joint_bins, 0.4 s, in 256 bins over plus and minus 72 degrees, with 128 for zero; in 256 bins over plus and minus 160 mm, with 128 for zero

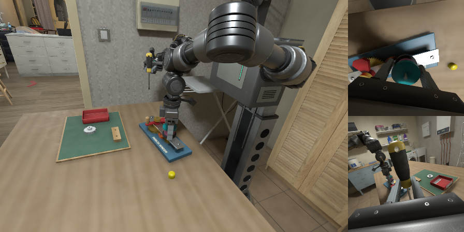R joints 96 80 -122 125 13 19 -105, 479 -250 228, 45 89 -6, 89 -45 -1, 26. L joints 108 18 -117 113 -64 8 -13, 471 139 69, 0 0 -100, 26 96 0, 66. Torso joints 705. Base. Camera 673 699 462, -32 -82 -47, -94 32 8

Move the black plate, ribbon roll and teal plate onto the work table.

128 128 128 128 128 128 128 0 129 128 128 128 128 129 128 115 128 128 128 128
